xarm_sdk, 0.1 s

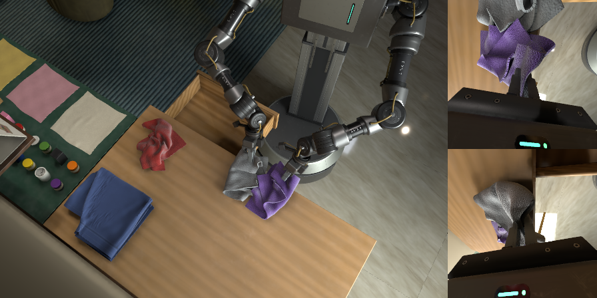R 586 -113 876, 40 12 -91, -92 8 -39, 10. L 615 46 876, 32 -25 -91, -88 26 -39, 9. Base. Camera 1335 120 2482, -41 -20 -89, -38 92 -3
right.set_servo_cartesian([586.2, -113.5, 875.9, -156.9, 8.0, -91.3])
right.set_gripper_position(77)
left.set_servo_cartesian([615.0, 46.1, 875.8, -157.1, -7.5, -109.8])
left.set_gripper_position(67)
base.move(0.0, 0.0, 0.0)

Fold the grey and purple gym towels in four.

right.set_servo_cartesian([585.8, -113.0, 876.3, -157.4, 8.0, -91.3])
right.set_gripper_position(41)
left.set_servo_cartesian([614.7, 46.1, 875.5, -157.5, -7.6, -109.7])
left.set_gripper_position(33)
base.move(0.1, 0.0, 0.0)
